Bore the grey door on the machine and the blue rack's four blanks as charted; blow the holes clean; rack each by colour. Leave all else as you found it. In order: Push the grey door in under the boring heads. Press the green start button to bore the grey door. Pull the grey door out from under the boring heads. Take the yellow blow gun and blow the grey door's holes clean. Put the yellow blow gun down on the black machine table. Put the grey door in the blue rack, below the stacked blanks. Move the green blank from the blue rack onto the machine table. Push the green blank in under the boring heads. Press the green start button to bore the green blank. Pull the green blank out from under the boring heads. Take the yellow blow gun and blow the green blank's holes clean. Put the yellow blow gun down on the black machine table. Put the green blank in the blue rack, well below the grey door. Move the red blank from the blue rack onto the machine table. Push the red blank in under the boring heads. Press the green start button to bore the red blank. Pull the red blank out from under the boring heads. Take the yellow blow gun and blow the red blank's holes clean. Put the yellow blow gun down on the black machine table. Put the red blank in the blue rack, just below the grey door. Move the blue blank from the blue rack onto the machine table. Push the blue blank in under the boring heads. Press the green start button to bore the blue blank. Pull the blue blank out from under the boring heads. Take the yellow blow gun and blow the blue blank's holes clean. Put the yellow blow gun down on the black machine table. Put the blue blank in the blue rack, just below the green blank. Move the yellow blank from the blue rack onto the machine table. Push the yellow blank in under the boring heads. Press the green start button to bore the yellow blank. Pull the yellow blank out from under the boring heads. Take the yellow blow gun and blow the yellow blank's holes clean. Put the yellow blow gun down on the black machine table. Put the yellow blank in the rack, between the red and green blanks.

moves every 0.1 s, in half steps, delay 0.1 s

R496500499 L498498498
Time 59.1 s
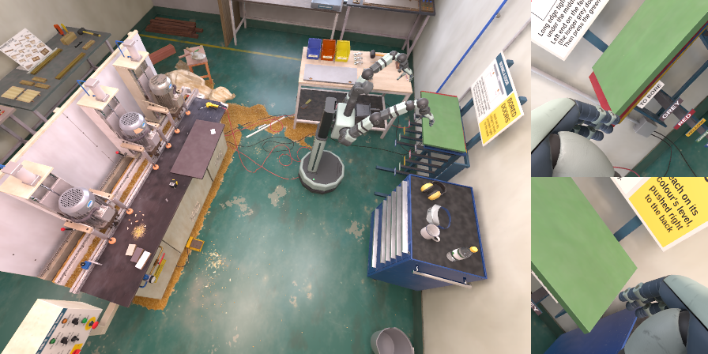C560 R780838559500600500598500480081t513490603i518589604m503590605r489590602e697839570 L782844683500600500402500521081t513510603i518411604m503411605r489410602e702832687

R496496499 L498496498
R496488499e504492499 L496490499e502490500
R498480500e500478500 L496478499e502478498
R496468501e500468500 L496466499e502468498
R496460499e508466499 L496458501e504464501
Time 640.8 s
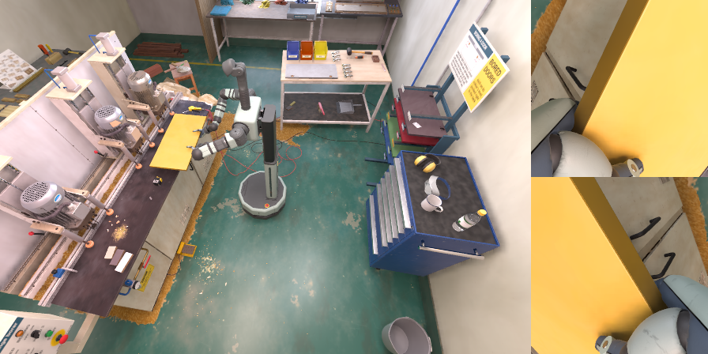C556 R326848614402483497483598504012t513530603i518554605m505555604r489555601e401791667 L319848571407480532520402496013t513471602i519445605m504446604r490447601e372788500

R502554540499506508500 L492552541503506508500
R502560538499506508500 L494558539
R501556530 L495552531503504508500
R502546516499502506500 L500544516503502506500
R505534506498502504500 L502534504502500504500
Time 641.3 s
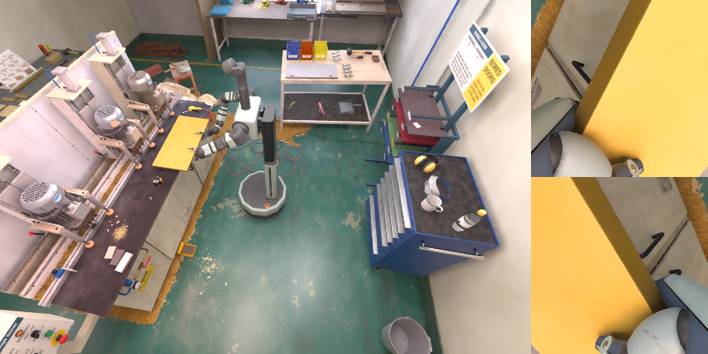C556 R325864623402482501482598505012t513530603i518554605m505555604r489554601e401798664 L316863581409479536521402496013t513471602i519445605m504446604r490447601e373799512

R504522500498502502500 L504524498502500502500
R504514498498500500500 L504514496502500500500
R504506500498500500500 L504504496502500500500
R504500500498500502500 L504500498502500502500
R502494500498500504500t504527486m499482491r502494498 L504498498504500504500
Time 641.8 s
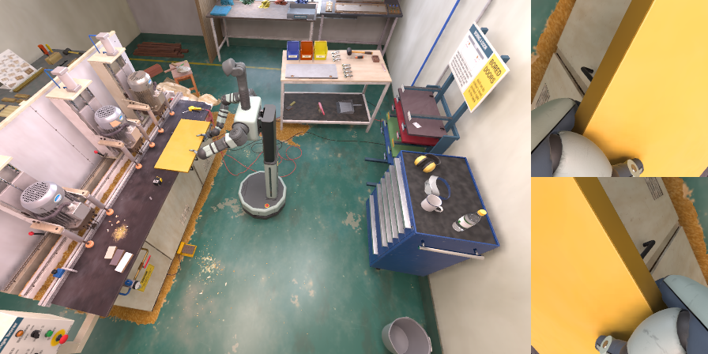C556 R326871624401486502486599504012t513530603i518554605m505555604r489554601e402802662 L316869581408484536516401497013t513471602i519445605m504446604r490447601e375803514

hold
hold
R502494500t502515494i499484494m499491496r500497499 L504500498500500502500t500488496i499513495m500508497r500505498
R502494500498500504500t499500500i500499500m500499500r499500500 Lt500499500i500500501m500501500r500501500
R504494500t500499500i500501500m501500500r499500500 L506498497502500502500t500500499i500499500m500499500r500499500
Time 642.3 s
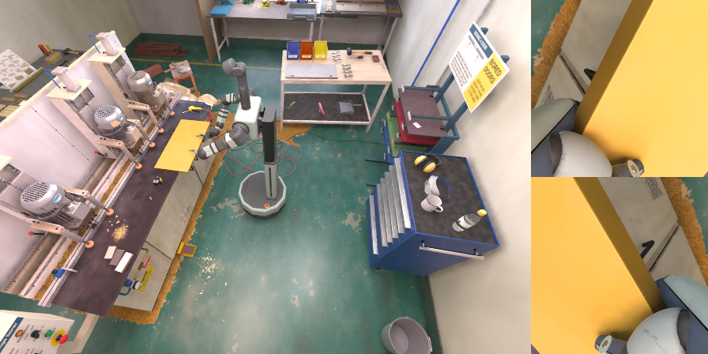C556 R325871624401487502487599503013t514529603i517555605m505555604r491555601e402803662 L316870581408487536513401498013t513472603i519446605m504446604r489447601e375803514

R504496500500500502500m501500500r499500500 L506498497t500500499i500499500m500499500r500499500
R504498498500500500500t500499500i500499499m500499499r500500499 L506500497502500500500i500500499m500499499r500499500
R504498498500500498500t500498500m500499499 Lt500501500i500500499r500499500
R506498497t500494500i500502499m500503499r500504500 L506498499500502498500t500505501i500496500m500495500r500495500
R508498497500500496500t500488501i500507500m499508500r500509501 L506498499t500513502i499491500m500491501r500491500
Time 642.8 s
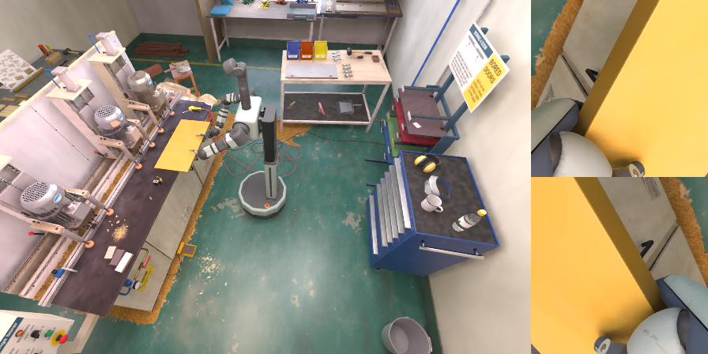C556 R326871624401487502487599503018t513527603i518559605m506559604r490558601e403802662 L317870581407487536513401497018t513474602i519443605m504443604r489444602e375803513

R514498497t499485501i500512500m499514500r500513501 L512498497500500498500t500517501i499489500m500488501r500489500
R522498496t499485501i500512500m498513501r500513501 L519498494t500515501i499488500m499488501r500488500
R537500492500500498500t499486501i500511500m499511501r500511500 L535498492500500498500t500512500i499489500m499488500r500488500
R551500489t500487501i500510501m499510501r500511500 L551498491t500511500i499489500m500489500r500488500
R563500487t500488500i500510500m499510500r500511500 L563498487t500511500i500489500m500489500r500489500
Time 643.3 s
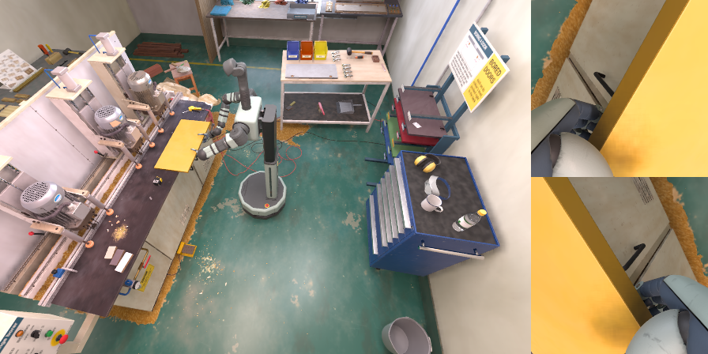C556 R332871622401490502490599502055t512507604i518574605m504575605r490575602e403802664 L323870580407490536510401498055t513494604i518426605m503426605r489427602e375802511

R569498489t500488500i500510500m499511500r500511500 L567496483t500512500m500489500r500489500
R562490501t500489499i500509499m500509500 L555490472t500511499i500492500m500490500r500492500
R554480518500502500500t500492499i500506499r500506500 L542482459500498500500t500508499i500493499r500494500
R539468544498506502500 L520470442500494502500r500495500
R529458565498506502500 L502458425500492502500
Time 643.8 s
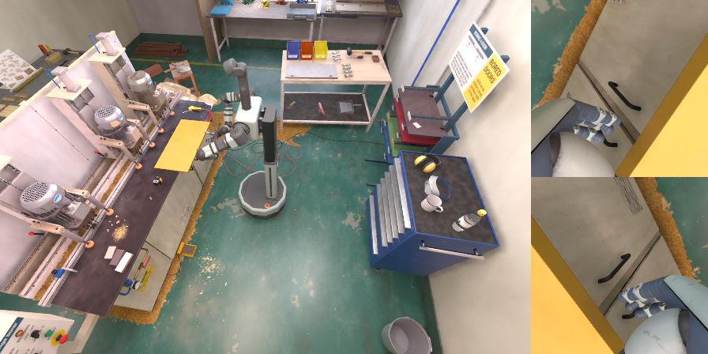C556 R346869623401490503490599502081t512491604i518588605m503589606r490588602e404800666 L336868573407490535510401498081t513509603i518413605m503412605r489414602e374799508

R524450576500508500500 L493452412502492500500e494442442
R522448578500508500500 L489450411502492500500
R523446582498508502500 L488448409502492500500
R523448580498508502500 L489450411500492500500
R520450576500508500500 L489452415500492502500
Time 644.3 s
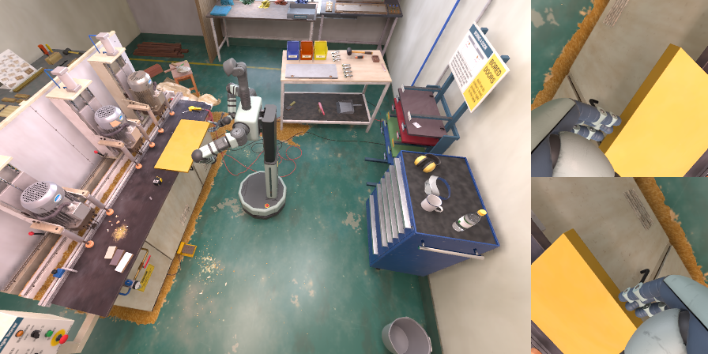C556 R353855646401490511490599501081t512490603i518589604m504589606r490590602e413788681 L334854547404490528510401498081t513511603i518413605m503411605r489410602e374784492

R518452573500508500500 L490456421502492502500
R514464553 L492466441
R510478533 L496480462500498500500
R506488517500502500500 L498490482
L501496494500498500500
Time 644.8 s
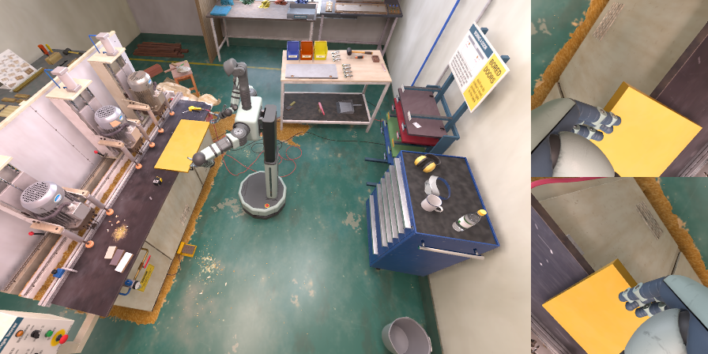C556 R357846660402490515490599502081t512490603i518589604m504589606r490590602e428777692 L331846532403489523511401497081t513511603i518413605m503411605r489410602e381774477

hold
L502500500
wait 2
R504498498
L504500498
R504498500
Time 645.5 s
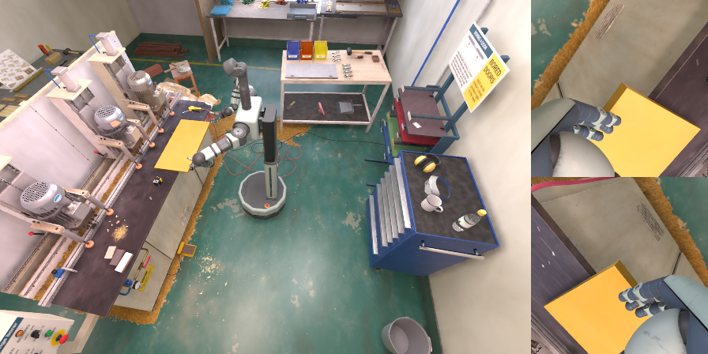C556 R357845661402490516490599502081t512490603i518589604m504589606r490590602e429776692 L331845531403489523510401498081t513511603i518413605m503411605r489410602e381774476

hold
hold
hold
R498504496500500496500 L500504502499500494500
R494512497497500488500 L496510504499500488500
R490518497496500478500e482466498 L492514505496498480500e496470502
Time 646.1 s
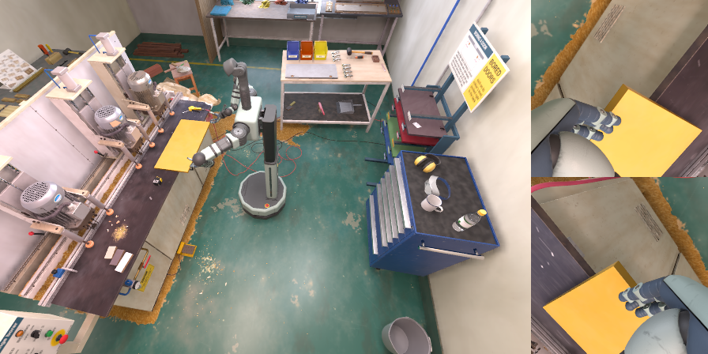C556 R357846661402491516491600501081t512490603i518589604m504589606r490590602e429776692 L331846531403491523509400498081t513511603i518413605m503411605r489410602e381773476

R488524497495502472500e473458491 L488520505493498473500e489470511
R486528497495502468500 L485524506493496469500
R482534500494502464500 L482528504492494465500
R480532502494504466500 L482528502492494467500
R480528502497504472500 L480526502493496473500
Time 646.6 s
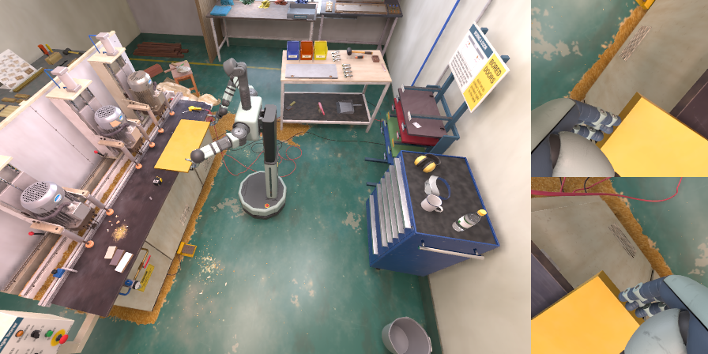C556 R352854660403516516516599497081t512490603i518589604m504589606r490590602e422768689 L327853533404517520484401503081t513511603i518413605m503411605r489410602e379768480

R478520502498502482500 L478520504496498482500
R476512505 L476512505
R470504505500500496500 L469504507500500498500
R463500508500500498500 L461500508
R447498512 L445498512i500498499
